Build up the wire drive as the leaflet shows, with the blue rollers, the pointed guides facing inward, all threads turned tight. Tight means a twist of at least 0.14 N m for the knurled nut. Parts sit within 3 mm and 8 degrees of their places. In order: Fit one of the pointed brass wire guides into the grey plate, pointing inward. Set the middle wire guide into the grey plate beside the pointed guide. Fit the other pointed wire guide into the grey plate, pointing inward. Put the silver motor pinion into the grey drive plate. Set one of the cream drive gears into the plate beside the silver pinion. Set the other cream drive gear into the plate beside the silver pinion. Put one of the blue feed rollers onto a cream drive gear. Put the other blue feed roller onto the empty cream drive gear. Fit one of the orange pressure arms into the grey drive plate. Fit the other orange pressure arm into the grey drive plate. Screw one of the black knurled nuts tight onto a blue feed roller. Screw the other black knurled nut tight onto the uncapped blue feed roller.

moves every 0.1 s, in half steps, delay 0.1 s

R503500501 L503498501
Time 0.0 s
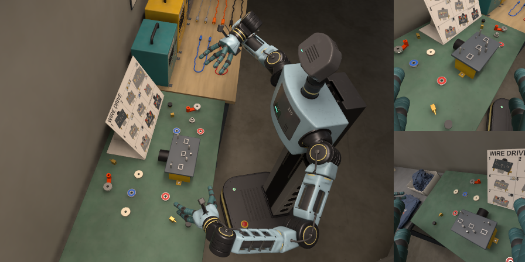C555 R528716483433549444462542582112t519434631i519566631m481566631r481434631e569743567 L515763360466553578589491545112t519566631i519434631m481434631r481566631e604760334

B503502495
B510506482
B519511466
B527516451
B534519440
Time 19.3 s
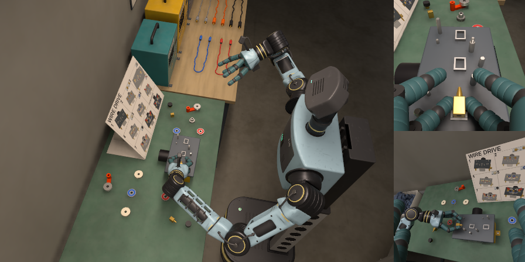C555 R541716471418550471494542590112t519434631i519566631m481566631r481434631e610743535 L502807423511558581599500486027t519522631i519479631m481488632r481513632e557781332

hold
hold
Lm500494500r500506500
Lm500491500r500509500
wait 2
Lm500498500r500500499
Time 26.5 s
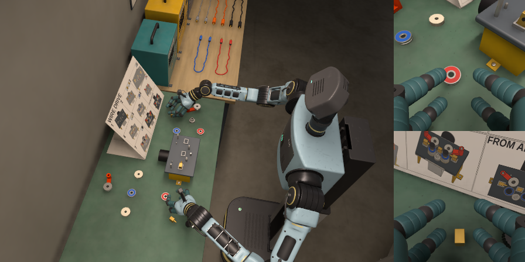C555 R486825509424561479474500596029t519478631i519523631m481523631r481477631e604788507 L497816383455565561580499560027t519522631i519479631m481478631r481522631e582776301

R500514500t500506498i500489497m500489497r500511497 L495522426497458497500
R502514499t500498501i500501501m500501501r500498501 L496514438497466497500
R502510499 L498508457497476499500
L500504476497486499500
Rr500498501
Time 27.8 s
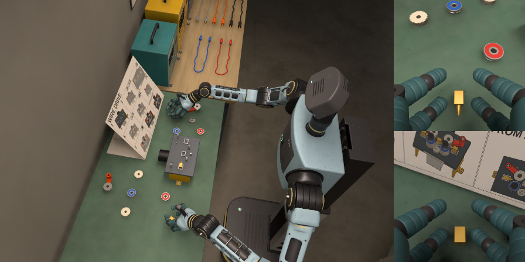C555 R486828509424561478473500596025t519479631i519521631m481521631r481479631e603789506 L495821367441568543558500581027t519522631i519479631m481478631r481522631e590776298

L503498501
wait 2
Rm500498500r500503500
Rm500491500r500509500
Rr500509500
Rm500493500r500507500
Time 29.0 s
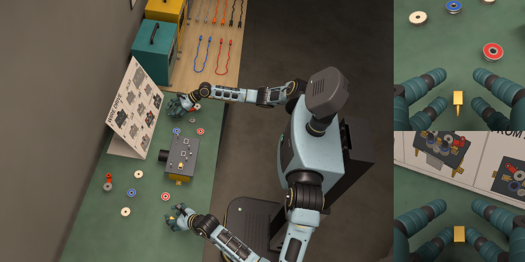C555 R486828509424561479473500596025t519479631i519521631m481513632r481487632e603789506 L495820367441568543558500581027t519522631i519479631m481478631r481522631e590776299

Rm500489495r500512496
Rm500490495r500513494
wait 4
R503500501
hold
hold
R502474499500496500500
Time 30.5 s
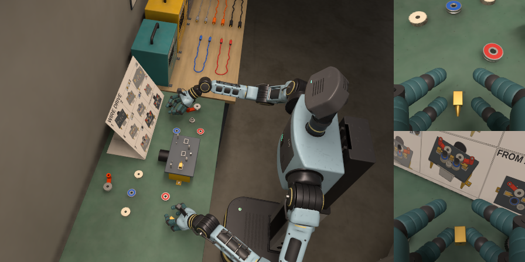C555 R487818506426561472464500593025t519479631i519521631m481513632r481489631e603786509 L495820367441568543558500581027t519522631i519479631m481478631r481522631e590776299

R525426401498450501500
R525434392498448501500
R528444388497448499500
R530450383500448500500
R531456380500450500500
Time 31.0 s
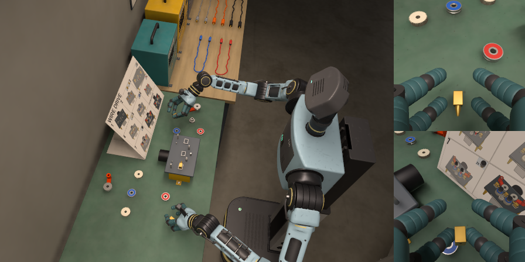C555 R491803486440561449435500576025t519479631i519521631m481513632r481489631e600783511 L495820367441568543558500581027t519522631i519479631m481478631r481522631e590776299

R530462378500450500500
R530468378497450499500
R532474378497450499500
R531482376497448499500
R531494376498450501500
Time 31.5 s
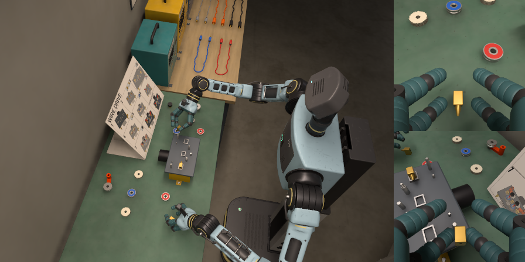C555 R498796461461562432413500550025t519479631i519521631m481513632r481489631e593783508 L495821367441568543558500581027t519522631i519479631m481478631r481522631e590776299

R528514388500452500500
R525534405500456500500
R518544434500470500500
R513546461498482501500
R508532483
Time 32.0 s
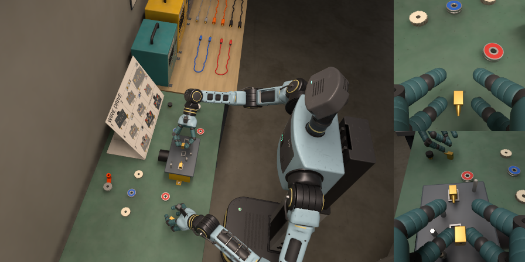C555 R503799440484562423402500520025t519479631i519521631m481513632r481489631e585784499 L495821367441568543558500581027t519522631i519479631m481478631r481522631e590776299

hold
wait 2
R503500501
hold
R502500499
R503502497502502499500
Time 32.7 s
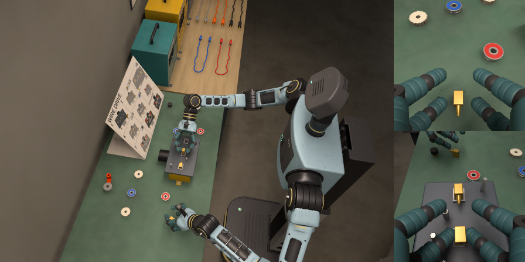C555 R504804437487561422401500517025t519479631i519521631m481513632r481489631e585785498 L495821367441568543558500581027t519522631i519479631m481478631r481522631e590776298

R502504495
R503508497
hold
hold
R503502501
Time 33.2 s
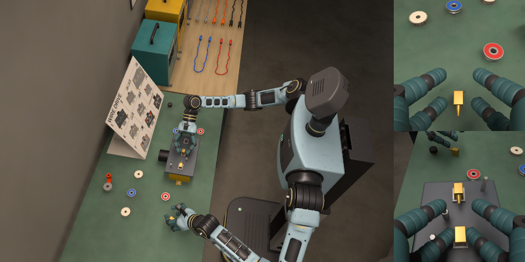C555 R504805437486562422402500518025t519479631i519521631m481513632r481489631e585785497 L495821367441568543558500581027t519522631i519479631m481478631r481522631e590776299

hold
hold
hold
R503500501499502503500
R503502501
R503504501
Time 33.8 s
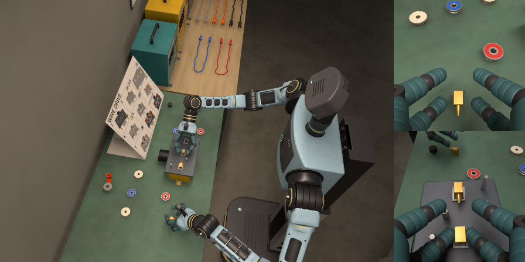C555 R504805437486561422402500518025t519479631i519521631m481513632r481489631e586785498 L495821367441568543558500581027t519522631i519479631m481478631r481522631e590776299

R503506501
R502506499
R502506499
R503504501
R503502501
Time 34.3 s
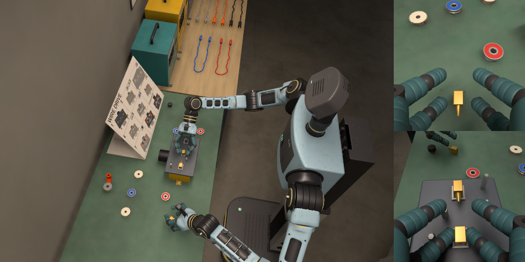C555 R504807436485561422402499519025t519479631i519521631m481513632r481489631e586786497 L495821367441568543558500581027t519522631i519479631m481478631r481522631e590776299

hold
hold
Rm500508500r500491500
Rr500493499
Rm500508499r500493498
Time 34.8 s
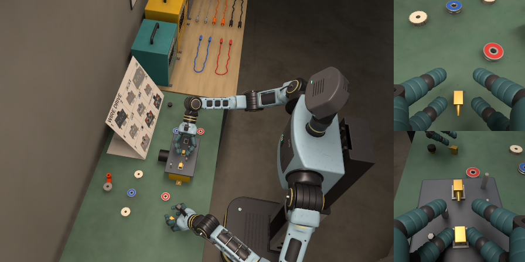C555 R504807437485561422402499519025t519479631i519521631m481515632r481486631e586786497 L495821367441568543558500581027t519522631i519479631m481478631r481522631e590776299

Rm500504500r500495500
Rm500499500r500499501
hold
Rr500501502
Rr500501502
Rm500499500r500501501
Rr500500499
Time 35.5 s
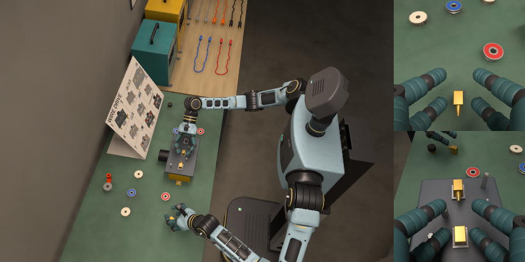C555 R504807437485561422402500519025t519479631i519521631m481519631r481482632e586786497 L495821367441568543558500581027t519522631i519479631m481478631r481522631e590776299

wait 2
R503476507500504500500t500499500i500501500m500504500r500495500 L494516505
R506456517500510500500 L487532510
R509448540502524499500 L485540511500498500500
R514456564502536499500 L491540509
R520472581504544498500 L496526506
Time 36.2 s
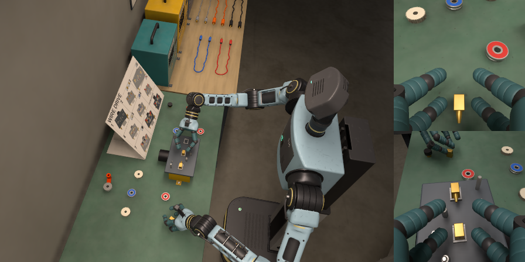C555 R504801440479562424404500527027t519478631i519522631m481522631r481478631e587785500 L493825368441568543558500582027t519522631i519479631m481478631r481522631e589779301

R523488593504546498500
R522502596502548499500 L501504502
R521514598502548499500
R520520596504548498500
R520526596503548497500
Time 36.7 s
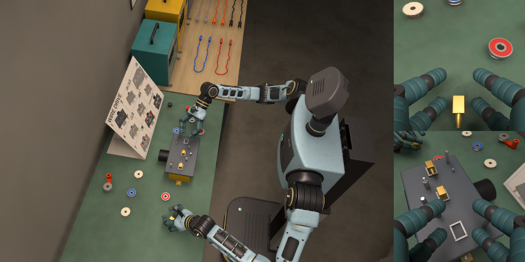C555 R508800460456563437418500557027t519478631i519522631m481522631r481478631e602786510 L493828369440568542558500582027t519522631i519479631m481478631r481522631e589781303

R519528595503548497500
R519530595503548497500
R518532593503548497500
R518534593503548497500
R520536592503550497500
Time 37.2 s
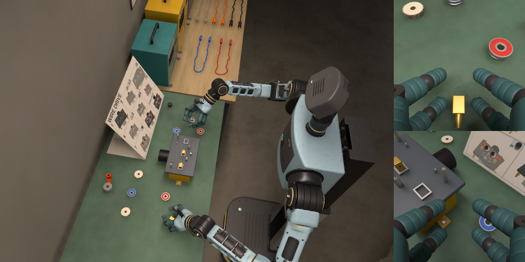C555 R511807481438566458444501583027t519478631i519522631m481522631r481478631e620785514 L493828369440568542558500582027t519522631i519479631m481478631r481522631e588781303

R520538592503550497500
R518542588503548497500
R518546582503546497500
R515550566503536497500
R511550548501526497500
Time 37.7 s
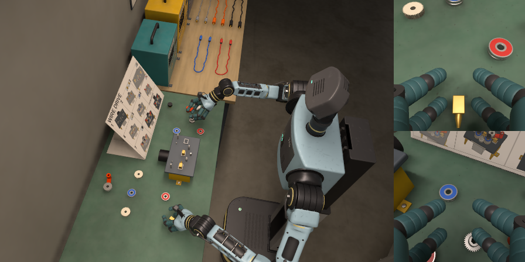C555 R514815498429567478471501596027t519478631i519522631m481522631r481478631e628786513 L493828369440568542558500582027t519522631i519479631m481478631r481522631e588781303

R506536528502514499500
R504520514
hold
hold
hold
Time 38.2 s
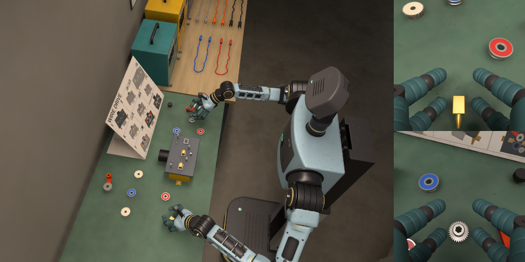C555 R514820503428568485480500598027t519478631i519522631m481522631r481478631e630788511 L493828369440568542558500582027t519522631i519479631m481478631r481522631e588781303

hold
Lm500509500r500491500
hold
Lm500509500r500491500
hold
Lm500505500r500496500
Lm500507499r500493499
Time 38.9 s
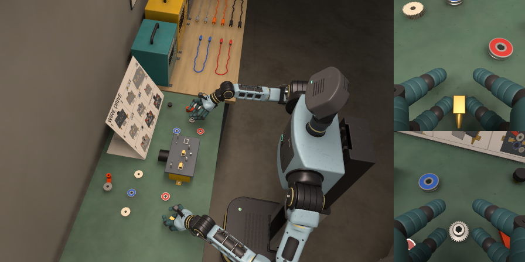C555 R514820503428568485480500598027t519478631i519522631m481522631r481478631e630788511 L493828369440568542558500582027t519522631i519479631m481487632r481514632e588781303

Lm500509498r500491498
Lm500511497r500489497
Lm500512495r500487496
L502500499m500513494r500486494
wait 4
L501500497
hold
hold
hold
L502474504500504500500
L504448509500508500500
L507420530500518500500
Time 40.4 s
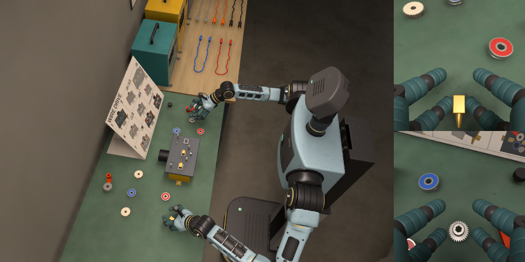C555 R514820503428568485480500598027t519478631i519522631m481522631r481478631e630788511 L493827369441568543558500581027t519522631i519479631m481487632r481512632e588780302

L509406553500530500500
L514408579500538500500
L516418598500542500500
L518430613500544500500
L519438619501544502500
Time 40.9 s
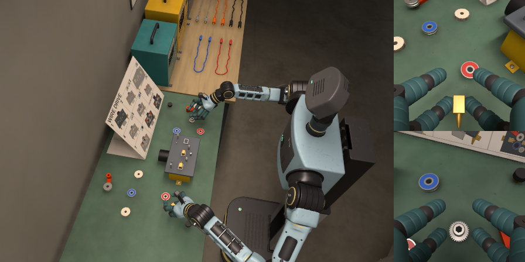C555 R514820503428568485480500598027t519478631i519522631m481522631r481478631e630788510 L495810382451569554574500567027t519522631i519479631m481487632r481512632e578778304

L522446624501544502500
L522452626503544501500
L523458628502546499500
L521462629500546500500
L522468631500544500500
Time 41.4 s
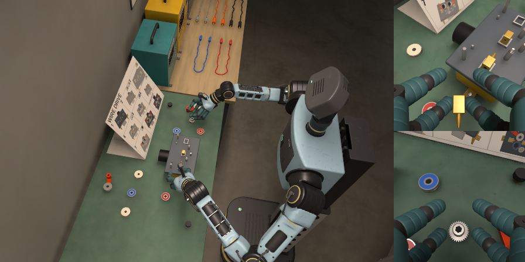C555 R514820503428568485480500598027t519478631i519522631m481522631r481478631e631788510 L498801405468568566590500544027t519522631i519479631m481487632r481512632e567780315

L523472632500544500500
L523476632502544499500
L523482632500544500500
L523490632501544502500
L524500630501542502500
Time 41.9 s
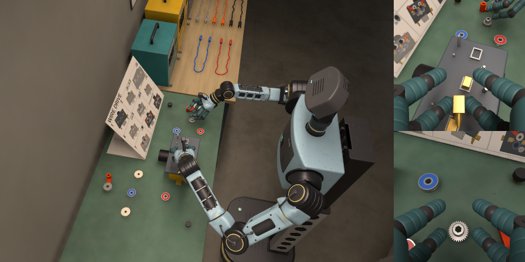C555 R514820503428568485480500598027t519478631i519522631m481522631r481478631e631788510 L503795433490569572599500514027t519522631i519479631m481487632r481512632e554780336

L523518617501540502500
L519534599502536499500
L513544567502524499500
L508544536
L504532514501504502500
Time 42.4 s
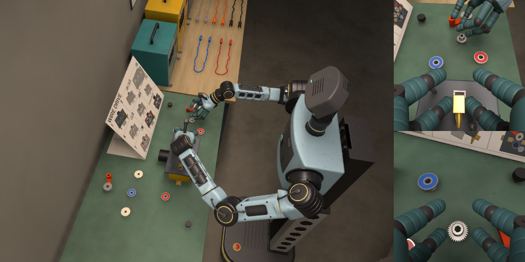C555 R514821503428568485480500598027t519478631i519522631m481522631r481478631e631788510 L507799456510568572599499487027t519522631i519479631m481487632r481512632e548776357

L503518503
hold
hold
hold
hold
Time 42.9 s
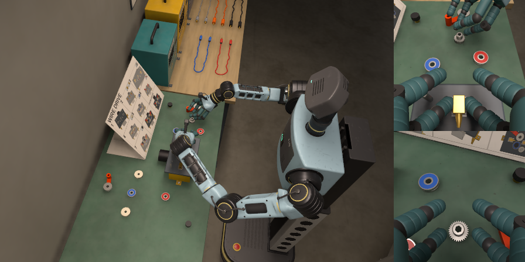C555 R514820503428568485480500598027t519478631i519522631m481522631r481478631e631788510 L507804458511568572599500485027t519522631i519479631m481487632r481512632e549776359

L501500497500498500500
L502502499500496500500
L502506499
L502508499
hold
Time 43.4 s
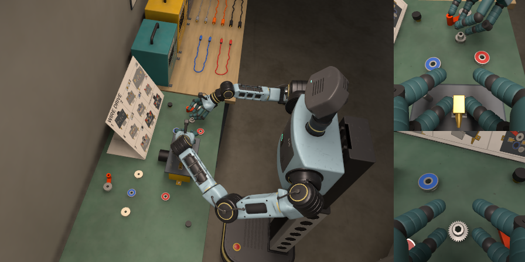C555 R514820503428568485480500598027t519478631i519522631m481522631r481478631e631788511 L507805458510568572599500486027t519522631i519479631m481487632r481512632e549777359

hold
hold
L503498497
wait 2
L503500497500502500500
hold
L503502497
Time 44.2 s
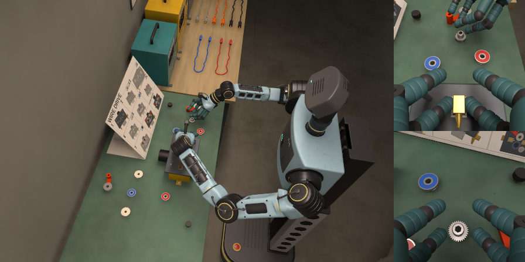C555 R514820503428568485480500598027t519478631i519522631m481522631r481478631e631788511 L507805458510568572599500486027t519522631i519479631m481487632r481512632e550777359

L503504497502502499500
L503508497
L503508497
L503506497500500500500
hold
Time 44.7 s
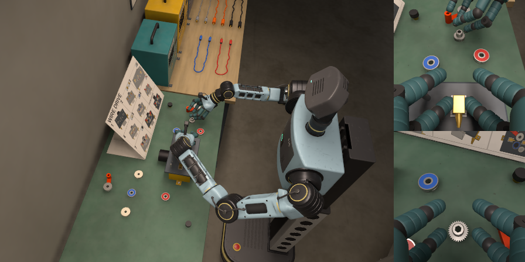C555 R514820503428568485480500598027t519478631i519522631m481522631r481478631e631788511 L507807458511568573599500485027t519522631i519479631m481487632r481512632e550777359

hold
Lm500494500r500505500
Lm500491500r500509500
Lr500509500
Lr500507500
Lm500500499r500501499
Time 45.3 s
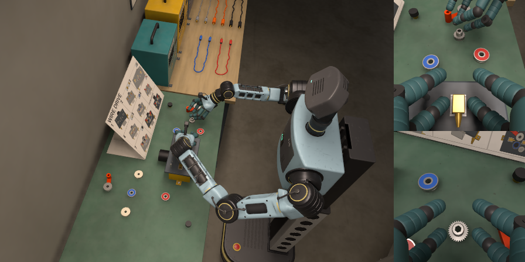C555 R514821503428568485480500598027t519478631i519522631m481522631r481478631e631788510 L507807458511568572599500485027t519522631i519479631m481480632r481518632e550777359

Lm500503499r500498499
hold
Lr500498500
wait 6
R499502498500510500500 L491480489500494500500t500510500i500489500m500486500r500514500
R497506497500520500500 L475466479502486499500t500511500e489488481
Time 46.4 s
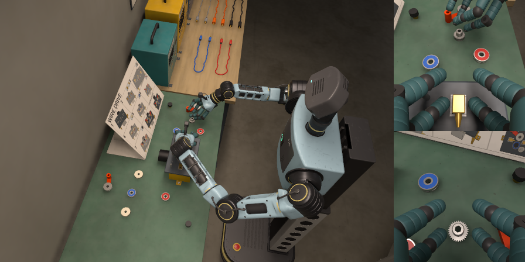C555 R514820503428568485480500598027t519478631i519522631m481522631r481478631e631788511 L507807458511568572599500485027t519522631i519479631m481481631r481518631e550777359

R493512494500530500500 L452464463504474500500
R492516493500538500500 L434472447504464500500
R492518493502542499500 L421484437507456501500
R493520494502542499500e487536438 L415494433507454501500
R496524495500534500500 L413502434507452501500
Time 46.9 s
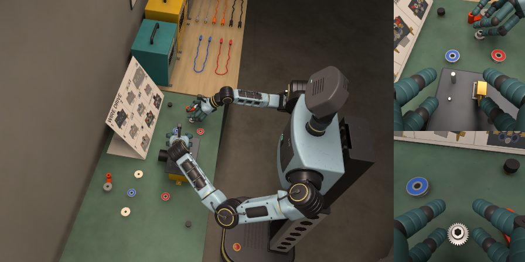C555 R513823503427568499499501600027t519478631i519522631m481522631r481478631e630793502 L497802451498566575600500503048t519533631i519468631m481468631r481532631e549777353

R496526495500522500500 L414506436505452502500
R498522496 L414510436506450504500
L414512436506450504500
L415518435506450504500
R502500499 L417522434506450504500
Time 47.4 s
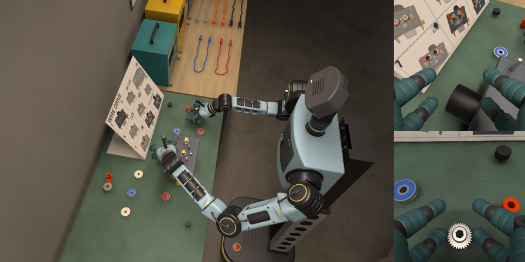C555 R512828503428569510515500599027t519478631i519522631m481522631r481478631e628797495 L478803438472563572593499537049t519533631i519468631m481468631r481532631e550778347

L417528434504450505500
L419534438505450506500
L426546444505450506500
L436558450504452505500
L455564464502464505500
